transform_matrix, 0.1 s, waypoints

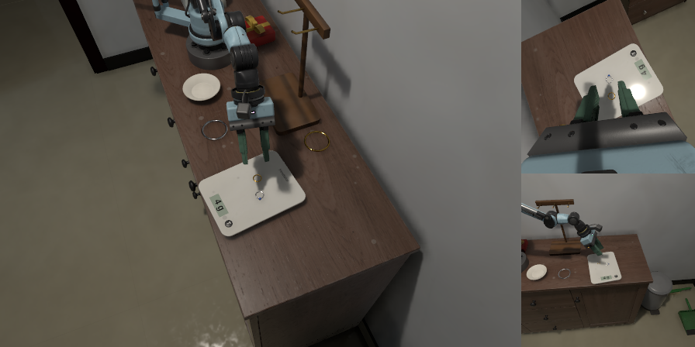R 394 331 129, 43 27 -86, 53 -85 0, 36. Camera 855 573 853, -49 -25 -84, -41 91 -3
matrix: 0.727 0.532 0.435 0.394 0.457 -0.847 0.273 0.331 0.513 0.000 -0.858 0.129; gripper: 0.036

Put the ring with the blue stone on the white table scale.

matrix: 0.734 0.529 0.426 0.390 0.457 -0.849 0.265 0.328 0.502 0.000 -0.865 0.134
